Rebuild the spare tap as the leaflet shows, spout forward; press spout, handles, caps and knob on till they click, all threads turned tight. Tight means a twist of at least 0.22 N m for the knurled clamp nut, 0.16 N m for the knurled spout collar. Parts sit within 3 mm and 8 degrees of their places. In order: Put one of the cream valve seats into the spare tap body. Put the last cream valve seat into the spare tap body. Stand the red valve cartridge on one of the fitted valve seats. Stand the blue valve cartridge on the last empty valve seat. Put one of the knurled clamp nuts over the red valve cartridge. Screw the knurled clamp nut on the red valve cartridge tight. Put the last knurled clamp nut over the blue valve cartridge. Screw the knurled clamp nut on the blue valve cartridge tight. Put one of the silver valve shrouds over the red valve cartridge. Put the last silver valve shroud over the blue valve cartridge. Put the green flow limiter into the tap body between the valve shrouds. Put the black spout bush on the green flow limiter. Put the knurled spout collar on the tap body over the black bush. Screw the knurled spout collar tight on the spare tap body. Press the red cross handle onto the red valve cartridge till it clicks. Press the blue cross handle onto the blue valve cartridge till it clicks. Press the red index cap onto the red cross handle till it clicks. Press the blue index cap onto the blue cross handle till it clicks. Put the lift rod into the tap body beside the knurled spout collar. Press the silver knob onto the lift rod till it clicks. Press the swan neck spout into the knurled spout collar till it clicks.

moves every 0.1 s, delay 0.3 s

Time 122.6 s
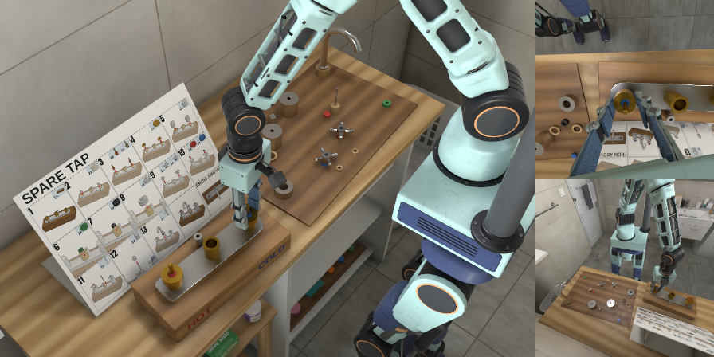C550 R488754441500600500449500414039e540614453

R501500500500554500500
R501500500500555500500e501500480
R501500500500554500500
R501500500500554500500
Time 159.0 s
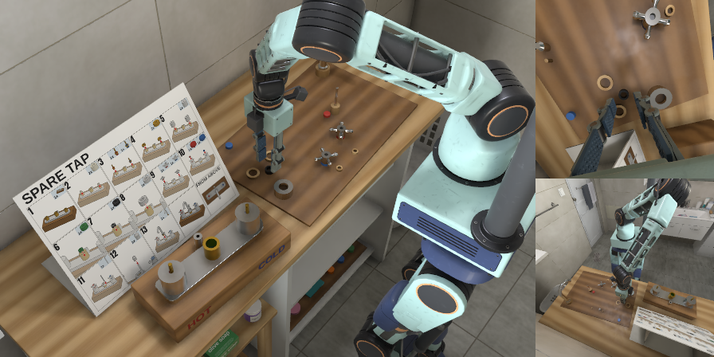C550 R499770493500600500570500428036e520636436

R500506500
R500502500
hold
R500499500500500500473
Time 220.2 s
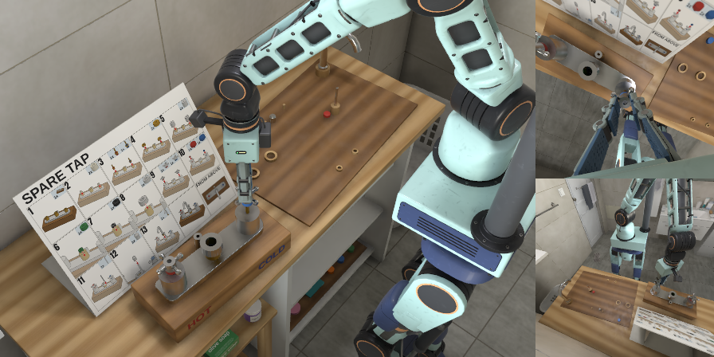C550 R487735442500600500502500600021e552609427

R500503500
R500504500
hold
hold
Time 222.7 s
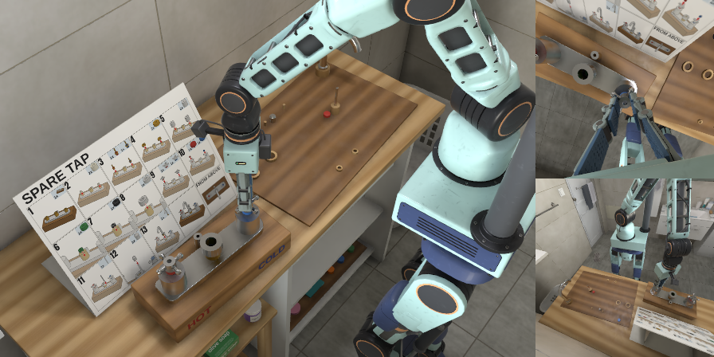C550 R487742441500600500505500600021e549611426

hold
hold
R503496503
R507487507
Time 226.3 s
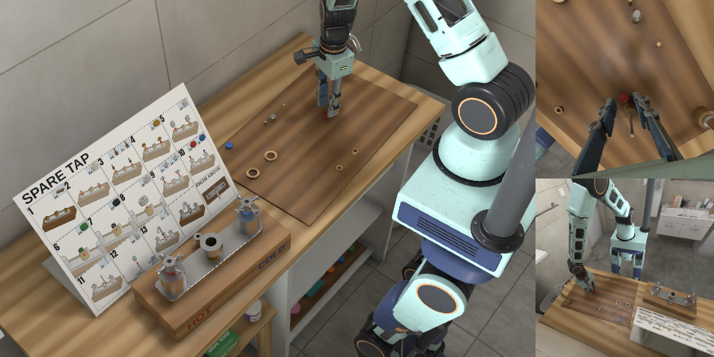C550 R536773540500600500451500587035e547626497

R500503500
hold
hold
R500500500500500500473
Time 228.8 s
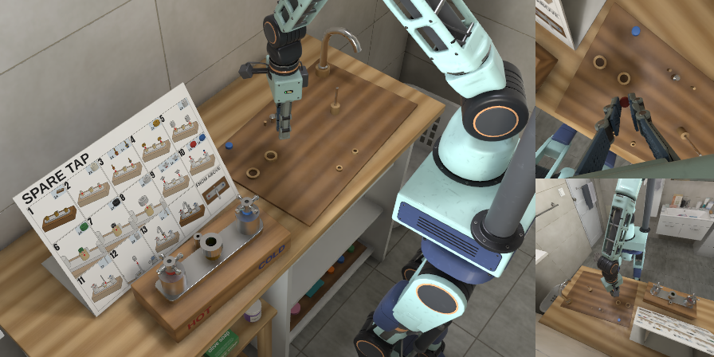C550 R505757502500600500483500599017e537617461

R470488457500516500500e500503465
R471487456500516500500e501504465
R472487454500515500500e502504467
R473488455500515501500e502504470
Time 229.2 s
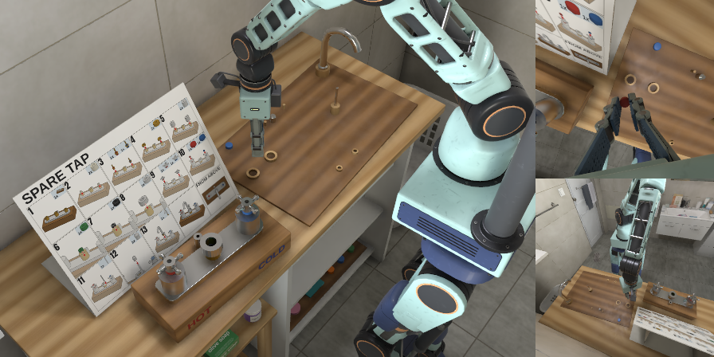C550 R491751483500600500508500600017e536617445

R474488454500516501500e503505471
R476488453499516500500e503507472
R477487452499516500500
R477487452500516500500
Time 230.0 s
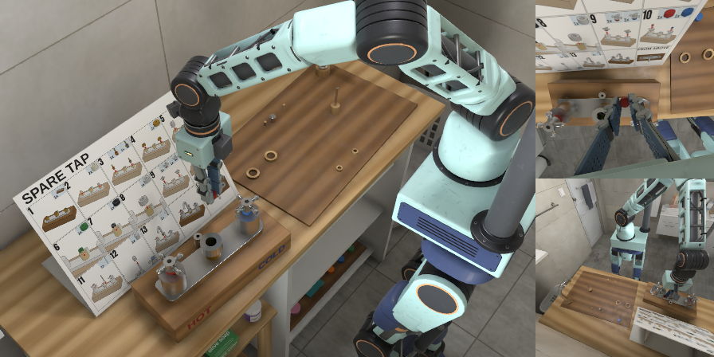C550 R468740442500600501554499584017e538622418

R479489452500509500500
R479492455500506500500
R482501464
R487509474499501501500
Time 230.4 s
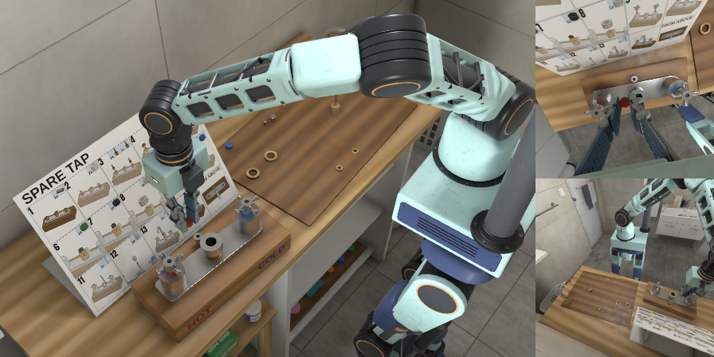C550 R458734421500600501569499573017e538628408

R493512487
R498511496
R500507500
hold
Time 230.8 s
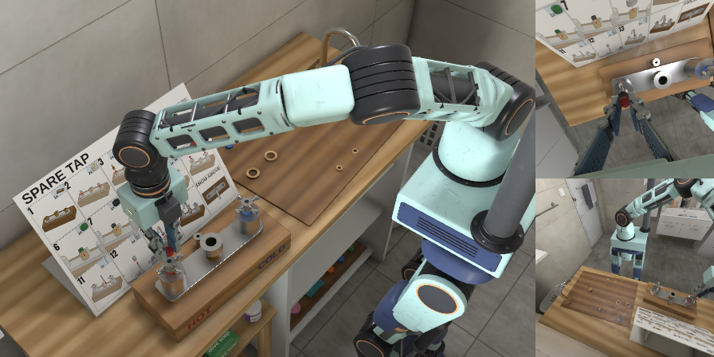C550 R452736406500600501572499570017e535636403

hold
R500501501
R500503502
R500504501
R500504500
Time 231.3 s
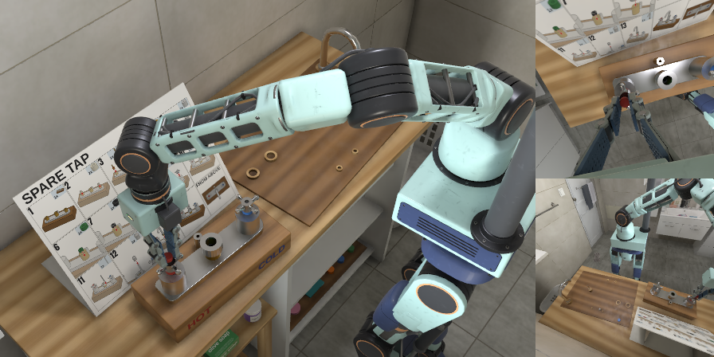C550 R451738406500600500572500570017e534637403

R500504500
R500504500
R500503500e500503497
hold
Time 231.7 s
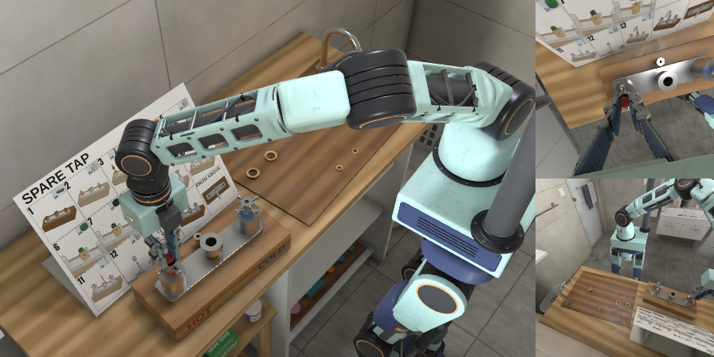C550 R451740406500600500572500570017e534638403

hold
hold
hold
R500503500
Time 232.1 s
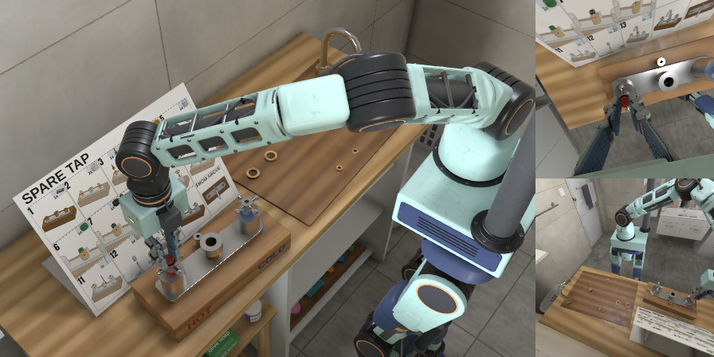C550 R451741406500600500572500570017e533639402

R500506500
R500507500
R500508500
hold
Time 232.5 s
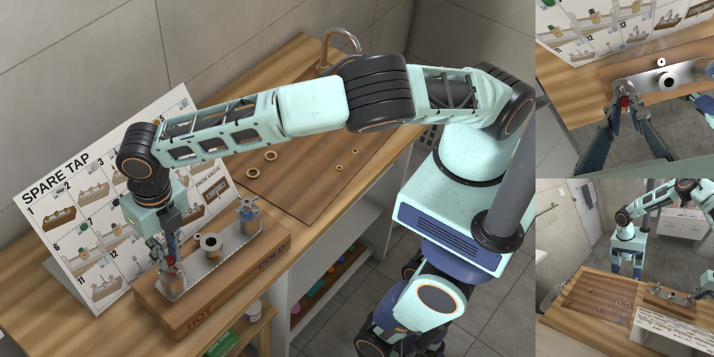C550 R451741407500600500572500570017e533639402

hold
R500505500
R500502500
R500499500
R500498500
R500497500
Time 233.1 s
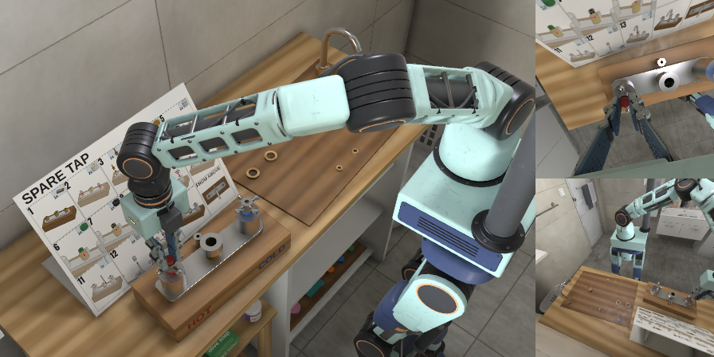C550 R451741407499600500572500570017e533639402

hold
hold
R500497500500500500513
hold
hold
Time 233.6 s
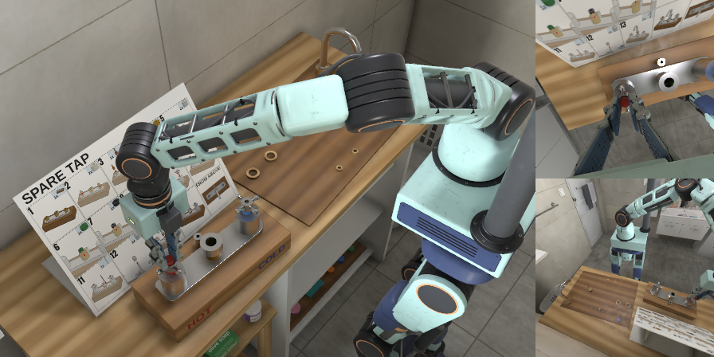C550 R451741407500600500572500570017e533639402

hold
hold
hold
R502495502
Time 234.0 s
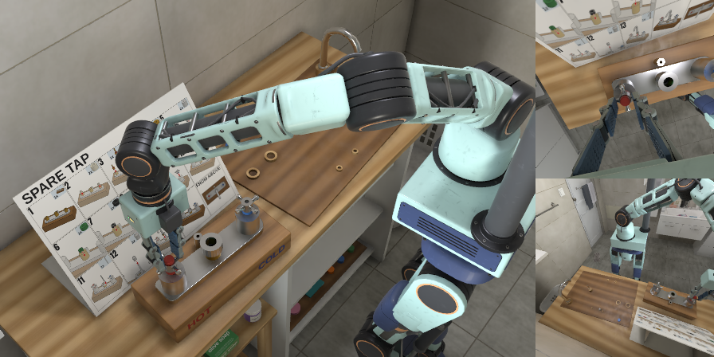C550 R451740407500600500572500570030e533638402

R504485507
R509482519500500500504
R516489536
R520499547e507481513
R521505550e505485514
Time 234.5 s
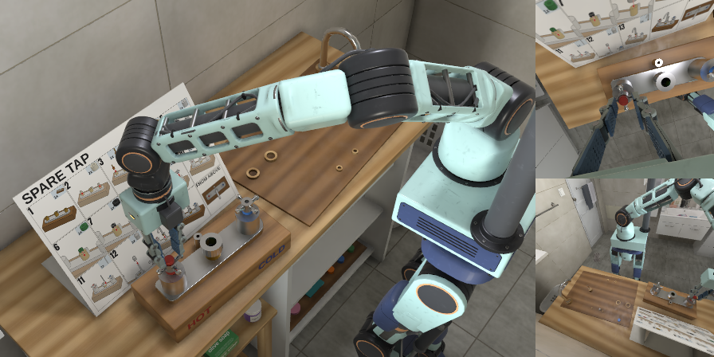C550 R452739407500600500572500570030e535636403

R522508549e503487516
R522509549e501488517
R522508549e499489518
R522508549e498491519
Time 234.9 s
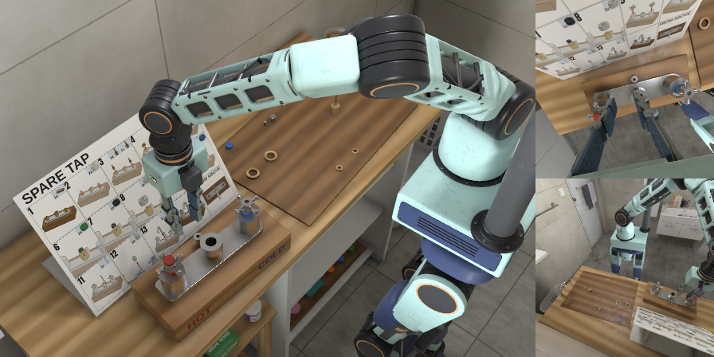C550 R460736426499600500572500570034e538628409

R522509549e497493520
R521509549e496495522
R521509549e494496523
R520508549500500500500e493497523
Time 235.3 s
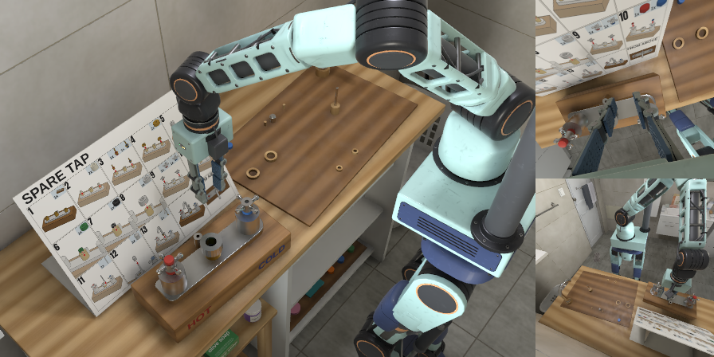C550 R470740448500600500572500570034e538623417

R518508549e491500525
R516509552e490503527
R511509552e487507528
R505509553
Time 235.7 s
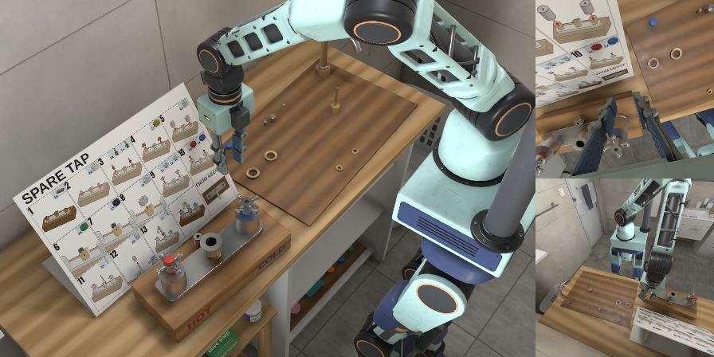C550 R479743470500600500572501570034e536620428

R494509550
R481511547
R476519539
R479532529
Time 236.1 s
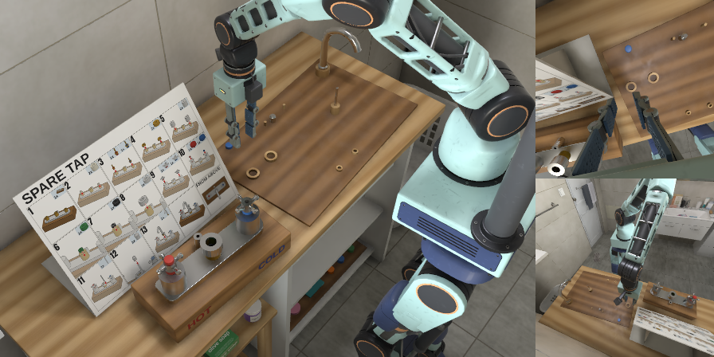C550 R484747493500600499572501570034e530623441

R485538517e480533515
R492536508
R497528502
R499519500
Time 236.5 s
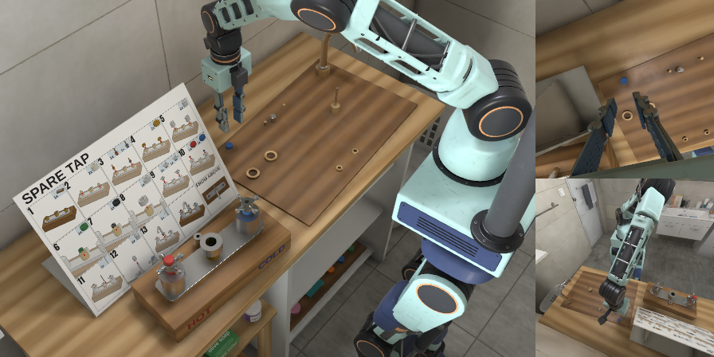C550 R477754509501600499572500570034e520636454

R500511499
hold
hold
hold
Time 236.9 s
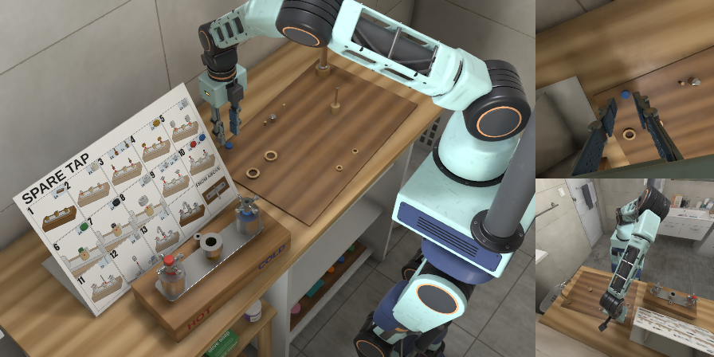C550 R474769512500600500572500570034e515645457

hold
R500509501
R500517503
R500517503
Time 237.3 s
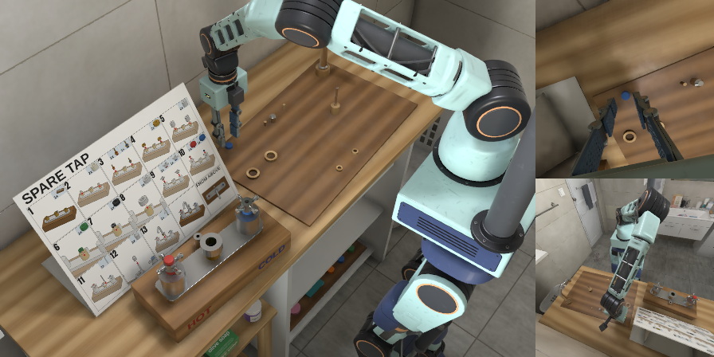C550 R474770512500600500572500570034e515645457

R500511501
R500506500
hold
hold
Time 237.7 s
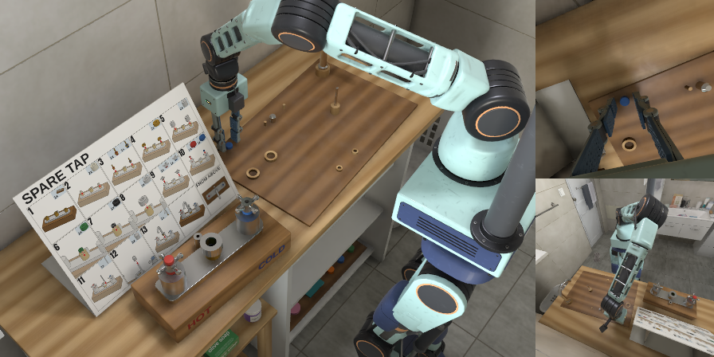C550 R474776513500600500572500570034e513649459

R500499500500500500474
hold
R500500500
hold
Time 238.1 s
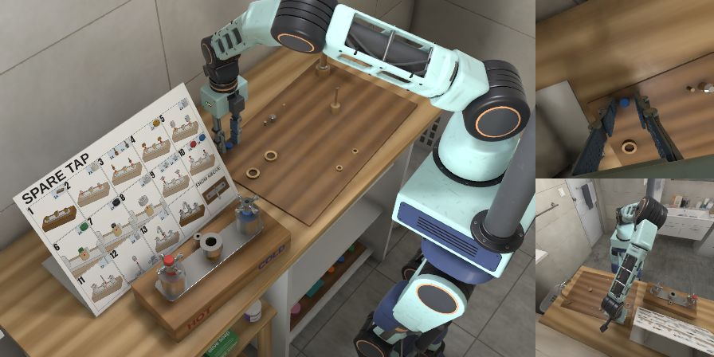C550 R474777513500600500572500570034e513650460

hold
hold
hold
hold
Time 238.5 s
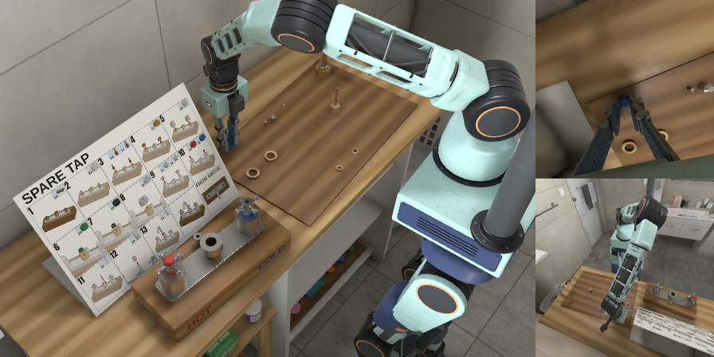C550 R474777513500600500572500570017e513650460

R501489498
R503477494
R509469482
R515469470e515469472
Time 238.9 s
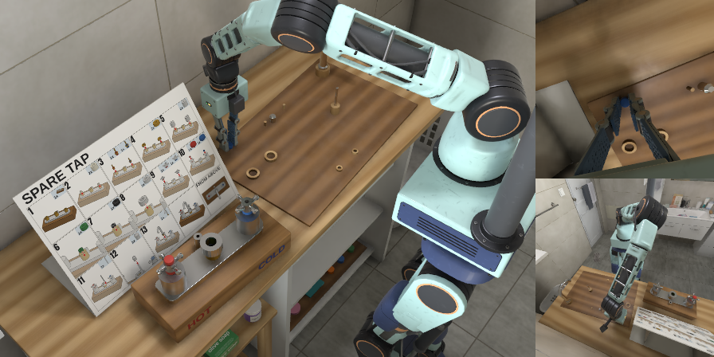C550 R474777513500600500572500570016e513650460

R517471462e518468467
R518474460e520470469
R518476458e523472470
R517477457e524474471
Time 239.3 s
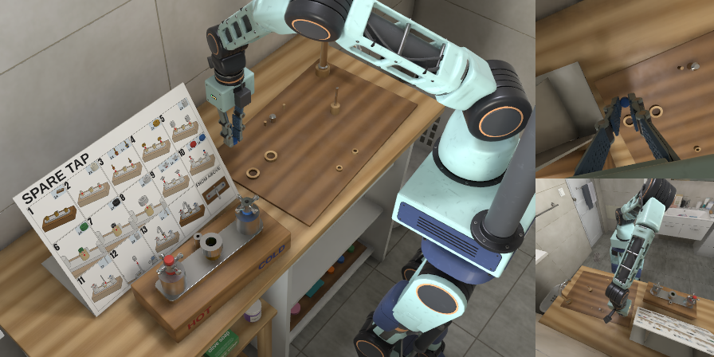C550 R478764504499600500572501570016e518638452

R514477456e525476471
R510477455e526479472
R507477455e527482473
R504477454e527485474
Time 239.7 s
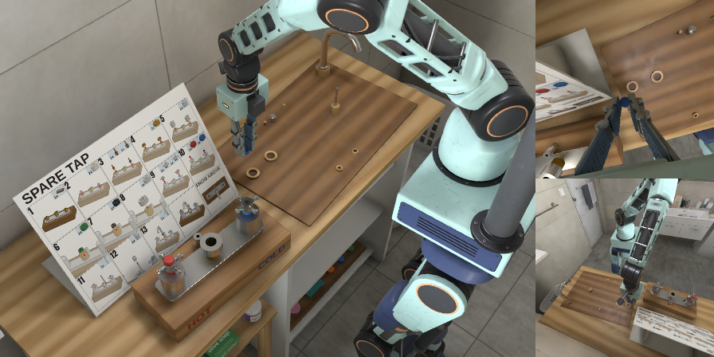C550 R486753485499600500572500570016e529625439

R501477454
R498477454
R497479455
R497484457
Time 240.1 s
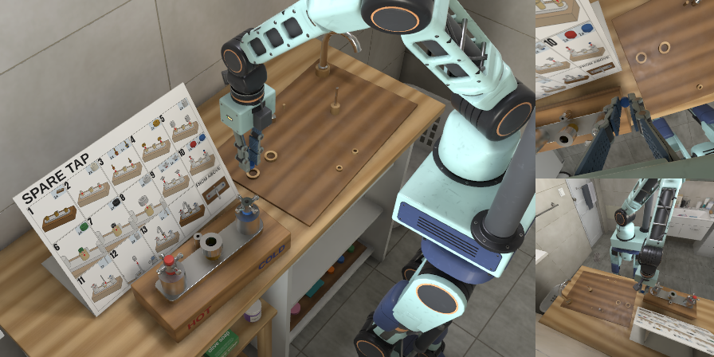C550 R488744468499600500572500570016e541616427

R497494466
R497504475
R498509487
R499510497
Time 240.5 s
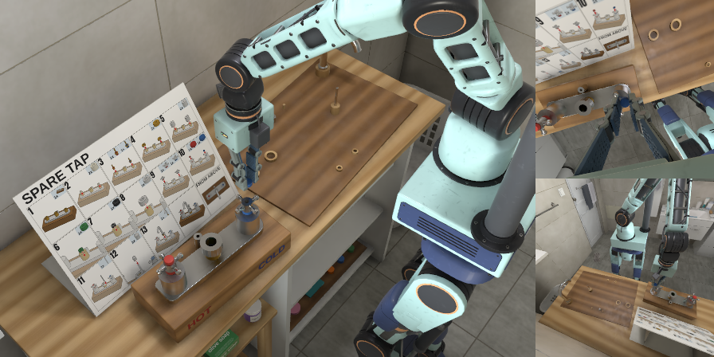C550 R487734446500600500572500570016e552612418

hold
R500502500
hold
hold
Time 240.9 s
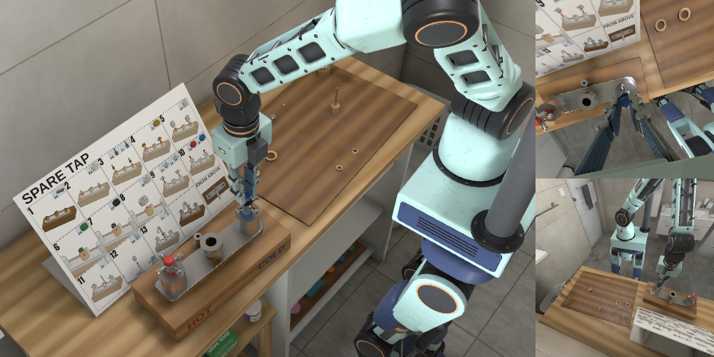C550 R487738441500600500572500570016e551613416

R500501501
R501502501
R501503501
R500504500e498503496
R500504500
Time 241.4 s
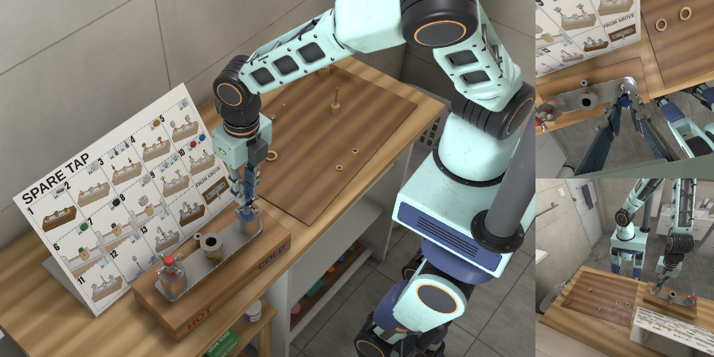C550 R487738441500600500572500570016e551614416

R500504500
hold
R500501500
hold
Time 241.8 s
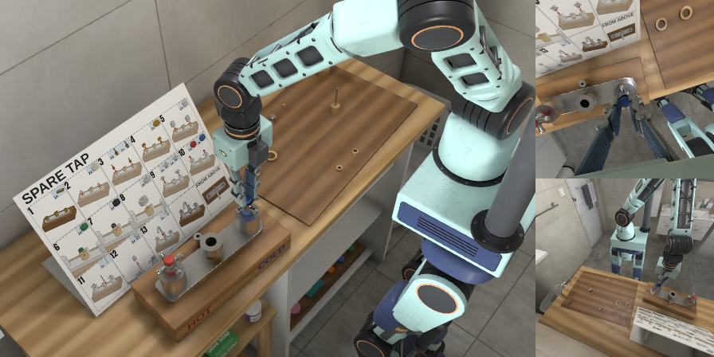C550 R487740442500600500572500570016e550614415

hold
R500503500
R500506500
R500508500
R500509500
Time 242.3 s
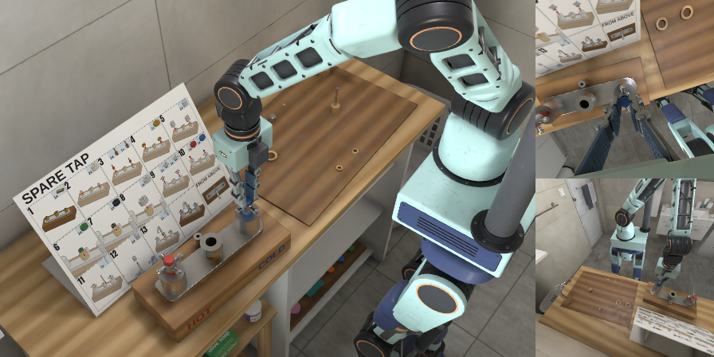C550 R487740442500600500572500570016e550615415

hold
hold
R500505499
R500502499
R500500500
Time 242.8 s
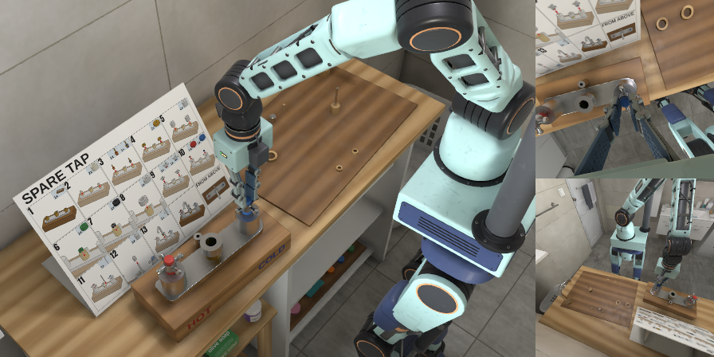C550 R487741442500600500572500570016e549615415

R500498500
hold
hold
R500497500500500500514
